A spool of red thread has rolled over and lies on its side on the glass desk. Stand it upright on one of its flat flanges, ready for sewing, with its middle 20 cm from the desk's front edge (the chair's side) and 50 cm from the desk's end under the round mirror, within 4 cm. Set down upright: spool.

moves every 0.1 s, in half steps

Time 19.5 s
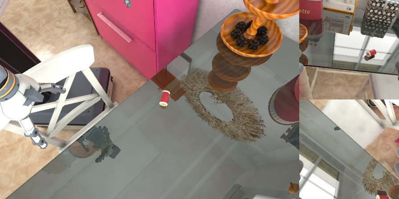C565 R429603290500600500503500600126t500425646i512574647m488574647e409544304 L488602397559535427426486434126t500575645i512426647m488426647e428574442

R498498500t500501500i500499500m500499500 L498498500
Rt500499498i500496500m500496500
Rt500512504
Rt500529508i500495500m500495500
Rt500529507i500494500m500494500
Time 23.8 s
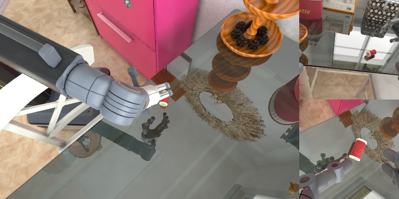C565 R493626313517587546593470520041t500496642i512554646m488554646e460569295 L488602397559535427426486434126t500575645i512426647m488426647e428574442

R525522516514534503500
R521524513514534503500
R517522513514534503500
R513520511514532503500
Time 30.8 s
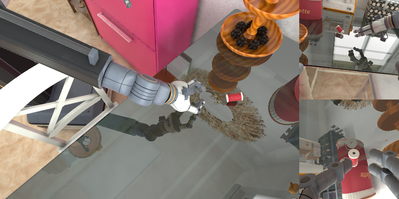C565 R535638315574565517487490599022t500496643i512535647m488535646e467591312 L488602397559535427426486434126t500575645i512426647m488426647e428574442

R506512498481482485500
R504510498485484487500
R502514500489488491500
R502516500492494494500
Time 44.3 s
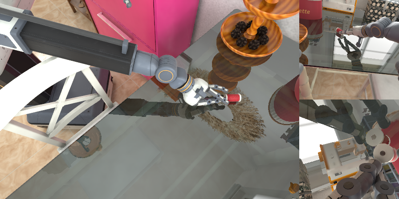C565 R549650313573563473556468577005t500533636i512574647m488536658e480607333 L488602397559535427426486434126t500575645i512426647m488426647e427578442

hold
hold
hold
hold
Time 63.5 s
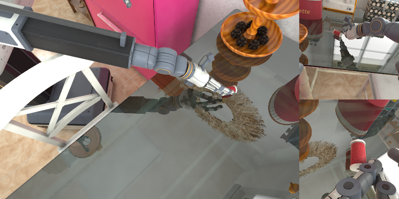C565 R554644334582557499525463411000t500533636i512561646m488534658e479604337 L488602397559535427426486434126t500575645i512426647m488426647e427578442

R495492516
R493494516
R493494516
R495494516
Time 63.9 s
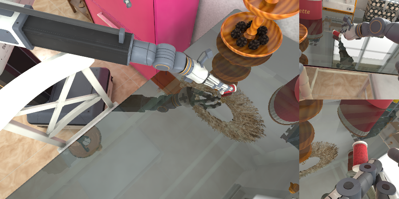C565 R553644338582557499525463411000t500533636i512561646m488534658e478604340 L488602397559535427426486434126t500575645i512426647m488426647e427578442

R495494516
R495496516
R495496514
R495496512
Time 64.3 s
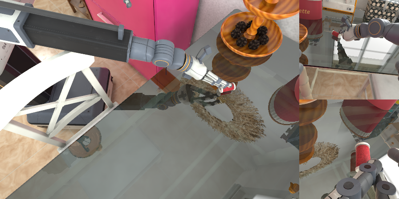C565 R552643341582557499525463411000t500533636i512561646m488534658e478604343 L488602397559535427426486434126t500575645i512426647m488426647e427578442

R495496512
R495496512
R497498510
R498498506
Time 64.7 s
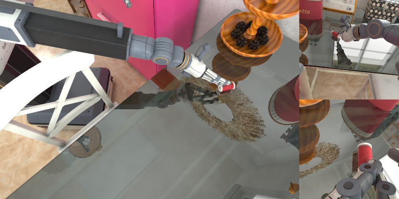C565 R552643343582557499525463411000t500533636i512561646m488534658e477603345 L488602397559535427426486434126t500575645i512426647m488426647e427578442

R498496504
hold
R498494502
R498492500
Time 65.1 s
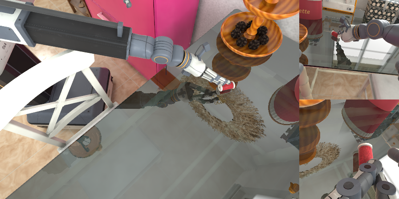C565 R552643343582557499525463411000t500533636i512561646m488534658e477603345 L488602397559535427426486434126t500575645i512426647m488426647e427578442

R498488500
R498482500
R498480500
R498486500
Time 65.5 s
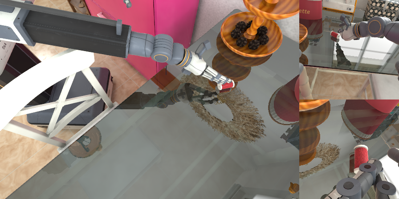C565 R551641343582557499525463411000t500533636i512561646m488534658e477601345 L488602397559535427426486434126t500575645i512426647m488426647e427578442

hold
hold
Rt500498501
hold
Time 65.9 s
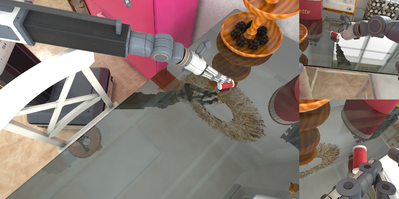C565 R551640343582557499525463411000t500533636i512561646m488534658e477601345 L488602397559535427426486434126t500575645i512426647m488426647e427578442

Rt500496503
R498496500t500496502
Rt500496502
Rt500496502
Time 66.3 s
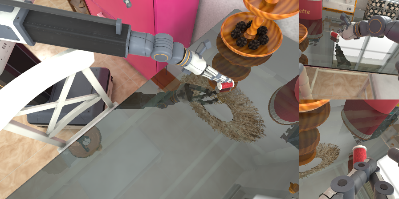C565 R551640343582557499525463411000t500528639i512561646m488528658e477601345 L488602397559535427426486434126t500575645i512426647m488426647e427578442

Rt500496502
Rt500496502
Rt500496502
Rt500496502
Rt500496502
Rt500496502
Rt500496502
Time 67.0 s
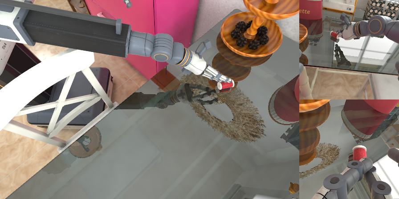C565 R551640343582557499525463411002t500523641i512561646m488523657e477601345 L488602397559535427426486434126t500575645i512426647m488426647e427578442

R502496498498502502500t500496502
R504496494494502502500t500496502
R506498492490502503500t500496502
R509502490488502503500t500496502
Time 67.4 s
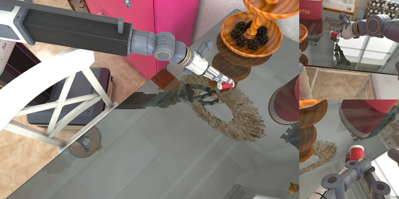C565 R553640342581559495525459412003t500521641i512561646m488521657e478600346 L488602397559535427426486434126t500575645i512426647m488426647e427578442

R509502490488504503500t500496502
R507504490490504503500t500496502
R506504492492502502500
R504504494494502502500t500496502
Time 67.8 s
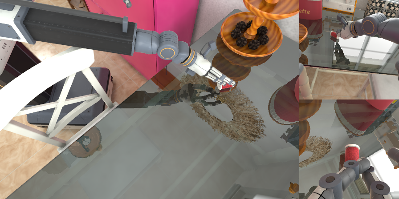C565 R555642340580560490524454415004t500520641i512561646m488520657e481601347 L488602397559535427426486434126t500575645i512426647m488426647e427578442

R502504496494502502500
R502502498t500496502
hold
Rt500496502
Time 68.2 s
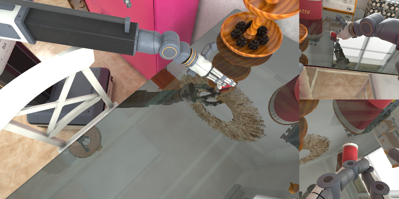C565 R555643339579560488523452415004t500518641i512561646m488519657e482602348 L488602397559535427426486434126t500575645i512426647m488426647e427578442

hold
hold
Rt500496502
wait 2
Rt500496502
hold
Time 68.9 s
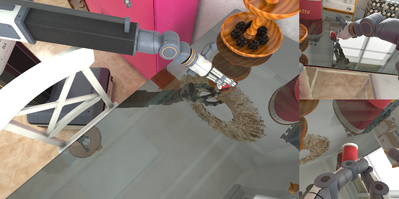C565 R555643339579560488523452415005t500517640i512561646m488517657e482602348 L488602397559535427426486434126t500575645i512426647m488426647e427578442

hold
Rt500496501
hold
hold
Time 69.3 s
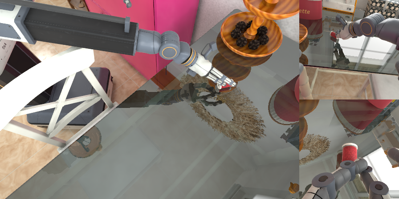C565 R555643339579560488523452415006t500516640i512561646m488516657e482602348 L488602397559535427426486434126t500575645i512426647m488426647e427578442

Rt500496501
hold
Rt500496501
Rt500496501
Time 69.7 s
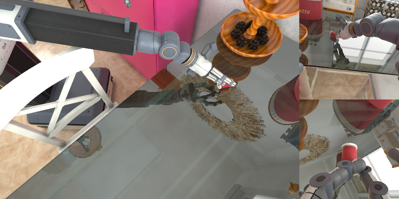C565 R555643339579560488523452415008t500513639i512561646m488515656e482602348 L488602397559535427426486434126t500575645i512426647m488426647e427578442

Rt500496501
Rt500496501
Rt500496501
Rt500496501
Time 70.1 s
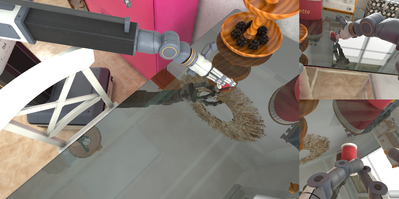C565 R555643339579560488523452415010t500510639i512561646m488514656e482602348 L488602397559535427426486434126t500575645i512426647m488426647e427578442

Rt500496501
Rt500496501m500499500
Rt500496501
Rt500496501
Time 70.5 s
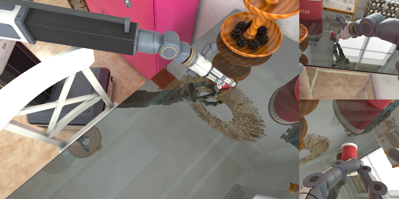C565 R555643339579560488523452415016t500505640i512561646m488515657e482602348 L488602397559535427426486434126t500575645i512426647m488426647e427578442

Rt500496501
Rt500496501
Rt500496501
Rt500496500
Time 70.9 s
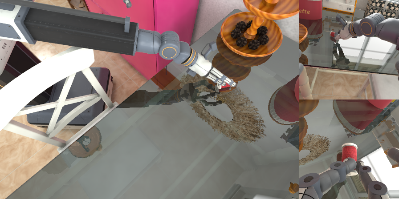C565 R555643339579560488523452415021t500500642i512561646m488515657e482602348 L488602397559535427426486434126t500575645i512426647m488426647e427578442

Rt500494501
Rt500493502
Rt500493503
Rt500492503
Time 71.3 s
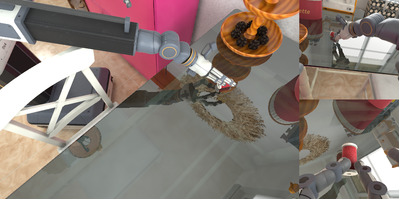C565 R555643339579560488523452415028t500493644i512561646m488515657e482602348 L488602397559535427426486434126t500575645i512426647m488426647e427578442

hold
Rt500496501
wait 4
Rt500497499
hold
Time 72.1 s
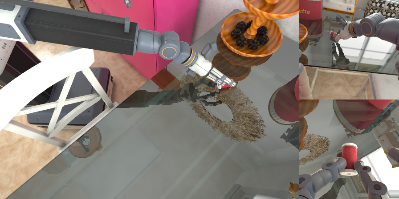C565 R555643339579560488523452415034t500487645i512561646m488515657e482602348 L488602397559535427426486434126t500575645i512426647m488426647e427578442

Rt500497499
Rt500495500
Rt500495500
Rt500494500
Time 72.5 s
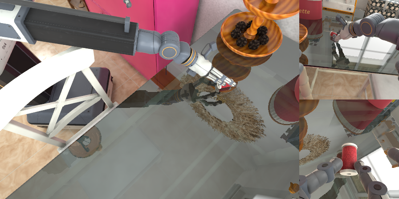C565 R555643339579560488523452415040t500481645i512561646m488515657e482602348 L488602397559535427426486434126t500575645i512426647m488426647e427578442

Rt500494501
Rt500494501
Rt500493501
Rt500494500
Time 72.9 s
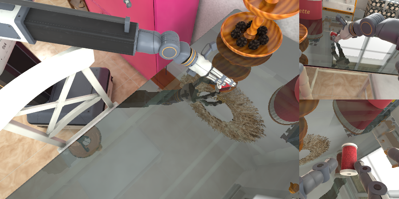C565 R555643339579560488523452415047t500474646i512561646m488515657e482602348 L488602397559535427426486434126t500575645i512426647m488426647e427578442

Rt500494500
Rt500495500
hold
R498494498
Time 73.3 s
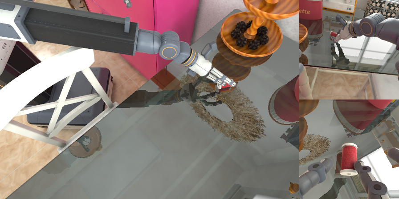C565 R555643339579560488523452415052t500469646i512561646m488515657e482602348 L488602397559535427426486434126t500575645i512426647m488426647e427578442

R498492494504500498500
R498490492506500496500
R501488490508500494500
R501486490508500494500
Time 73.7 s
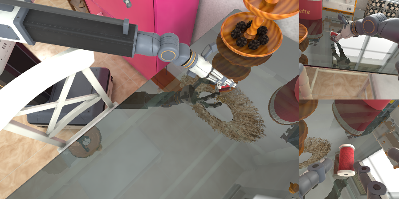C565 R555641338581558491522455413052t500468646i512561646m488513656e482601345 L488602397559535427426486434126t500575645i512426647m488426647e427578442

R501488488510498495500
R501490490508498496500m500499500
R500492492506500496500
R500494494504500496500
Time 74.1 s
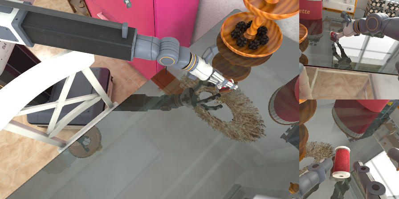C565 R556640336582557494522459411052t500468646i512561646m488513656e481601342 L488602397559535427426486434126t500575645i512426647m488426647e427578442

R500496494504500498500
R498496496
hold
hold
hold
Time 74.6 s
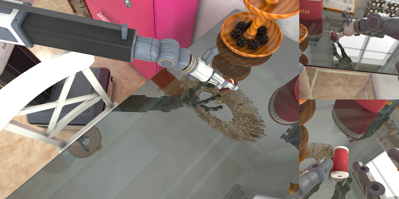C565 R556640335582557495522460411052t500468646i512561646m488512656e481601341 L488602397559535427426486434126t500575645i512426647m488426647e427578442

R500502500
R500510498
R500516498
R498518498
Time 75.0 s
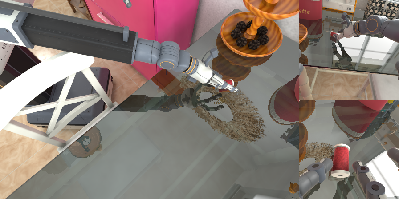C565 R556643335582557495522460411052t500468646i512561646m488512656e482603340 L488602397559535427426486434126t500575645i512426647m488426647e427578442

R498516500
R498512500
R498506500
R498504500
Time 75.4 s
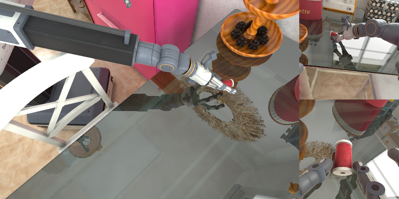C565 R556645335582556495522460411052t500468646i512561646m488512656e482606340 L488602397559535427426486434126t500575645i512426647m488426647e427578442

hold
hold
hold
Rt500503502
hold
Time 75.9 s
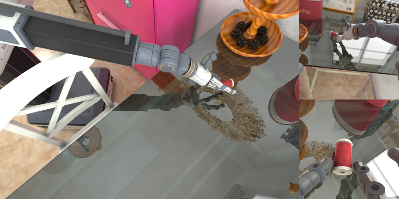C565 R556646335582557495522460411051t500469647i512561646m488512656e482606340 L488602397559535427426486434126t500575645i512426647m488426647e427578442

Rt500503501
Rt500506500
Rt500506500
hold
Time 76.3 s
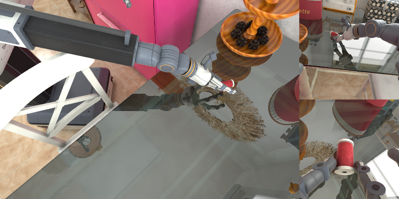C565 R556646335582557495522460411047t500474648i512561646m488515657e482606340 L488602397559535427426486434126t500575645i512426647m488426647e427578442

Rt500503500m500497499
Rt500501500m500495499
hold
hold
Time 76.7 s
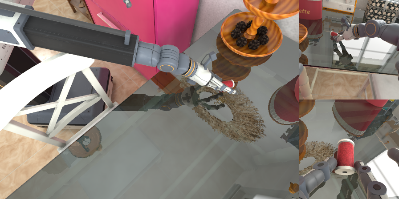C565 R556646335582557495522460411047t500474648i512561646m488514657e482606340 L488602397559535427426486434126t500575645i512426647m488426647e427578442

R494496500500498500500m500496499
R488496499
R482494497500496502500
R478494497500496504500
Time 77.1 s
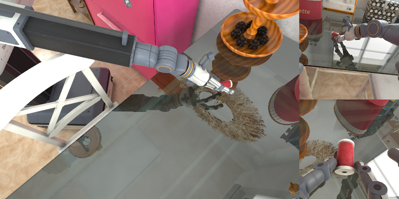C565 R554646335582557497524461411047t500473648i512561646m488514656e480606339 L488602397559535427426486434126t500575645i512426647m488426647e427578442

R474494494498494506500
R468494494498494508500
R462494492498492508500
R459494489498492508500
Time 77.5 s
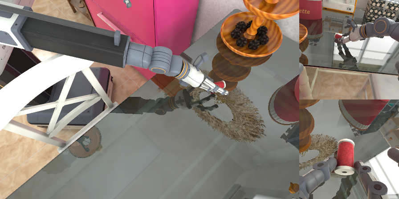C565 R547645333579561499530461413047t500473648i512561646m488514656e476603337 L488602397559535427426486434126t500575645i512426647m488426647e427578442

R457494487498492508500
R455494489497492510500
R455496489497490510500
R455496489497490510500
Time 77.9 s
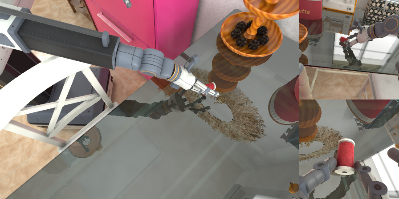C565 R538645331575566503538461416047t500473648i512561646m488514656e469600334 L488602397559535427426486434126t500575645i512426647m488426647e427578442

R457496487497490510500
R461496490497492510500
R465498490498492508500
R467498490498494508500
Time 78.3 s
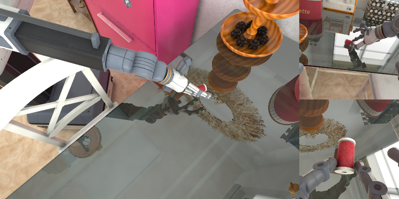C565 R530645329570571506545462419047t500473648i512561646m488514656e464598330 L488602397559535427426486434126t500575645i512426647m488426647e427578442

R471496490498494508500
R474496492498494506500
R478498493498494504500
R482498495498496504500
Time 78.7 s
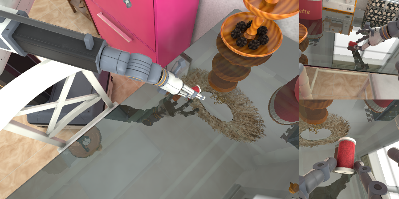C565 R526646328567574508550463422047t500473648i512561646m488514656e461596328 L488602397559535427426486434126t500575645i512426647m488426647e427578442

R486498495500498504500
R488496497500498504500
hold
hold
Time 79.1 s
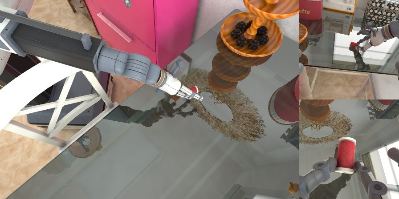C565 R524645327565575508552464422047t500473648i512561646m488514656e460595327 L488602397559535427426486434126t500575645i512426647m488426647e427578442

hold
Rt500494500m500499500
Rm500500501
Rt500494500
R498498500t500495499
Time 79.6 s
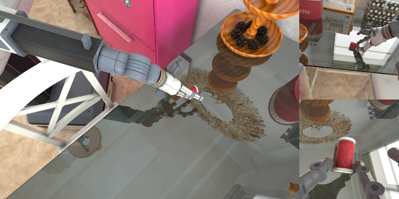C565 R524645327565575508552464422053t500468648i512561646m488515657e460595327 L488602397559535427426486434126t500575645i512426647m488426647e427578442

hold
Rt500497498
Rt500497499
Rt500497499m500501500
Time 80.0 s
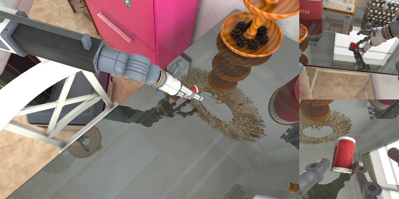C565 R524646327565575508552464422056t500464646i512561646m488513657e460595327 L488602397559535427426486434126t500575645i512426647m488426647e427578442

hold
hold
hold
hold
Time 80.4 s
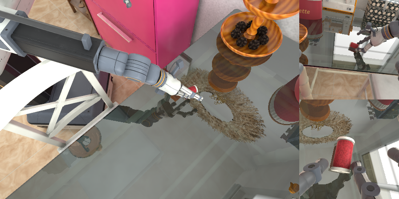C565 R524646327565575508552464422057t500462646i512561646m488511656e460595327 L488602397559535427426486434126t500575645i512426647m488426647e427578442

R498494500t500501500
R498490500 L498500500
R500482500e500486500 Le502500500
R500474500e500478500 Le502496500
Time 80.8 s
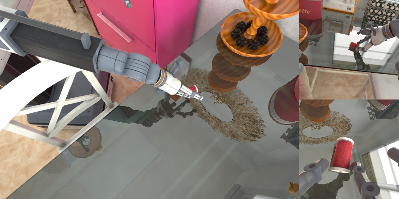C565 R524644327565575508552464422056t500462646i512561646m488510656e460594327 L488602397559535427426486434126t500575645i512426647m488426647e427578442

R498466500e500470500 Le500492500
R498464500e498466500 Le502494500
R498458500e500462500 Le502492500
R498456500e500460500 Le502492502
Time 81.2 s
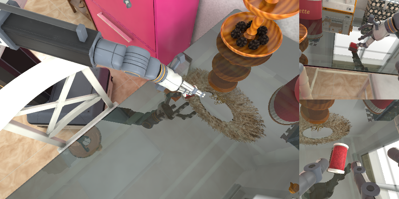C565 R524637327565575508552464422056t500463646i512561646m488510656e460587327 L488602397559535427426486434126t500575645i512426647m488426647e427576442

R498456502e498460500 Le502492500
R498456502e500458500 Le502490500
R498460502e500462500 L498498502e502492500
R498464500e500466500 Le502492500
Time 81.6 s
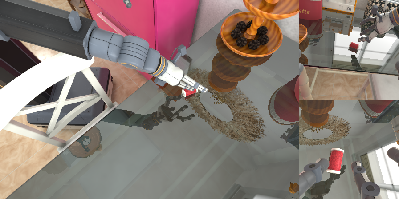C565 R524629327565575508552464422056t500463646i512561646m488510656e460579327 L488602397559535427426486434126t500575645i512426647m488426647e428575442

R498468500e500472500 Le502492500
R498476500e500478500 L498496500e502494500
R498484500
hold
